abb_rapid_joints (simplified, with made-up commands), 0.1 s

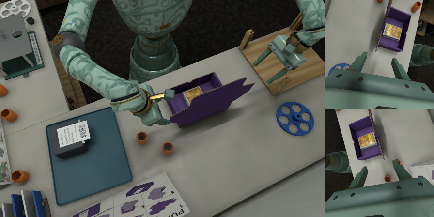R joints 89 38 -63 67 137 -114 -16, 595 -225 240, 1 46 -89, 99 -10 -5, 72. L joints 97 31 -78 62 141 -104 -23, 608 165 236, -2 -46 -89, -100 -3 4, 70. Torso joints 317. Camera 851 -346 907, -36 18 -92, 42 91 1
T_ROB_R: MoveAbsJ [89.0,38.2,-62.9,67.4,137.3,-114.5,-16.0], v10, fine, tool0;
T_ROB_R: g_MoveTo 71.8;
T_ROB_L: MoveAbsJ [96.6,31.5,-78.0,62.4,140.6,-103.9,-23.5], v10, fine, tool0;
T_ROB_L: g_MoveTo 70.1;
Set_torso [317.1];

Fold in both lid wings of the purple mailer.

T_ROB_R: MoveAbsJ [88.6,34.5,-61.0,58.6,138.1,-116.2,-24.7], v400, fine, tool0;
T_ROB_L: MoveAbsJ [95.9,29.0,-76.5,56.3,142.1,-105.9,-29.0], v300, fine, tool0;
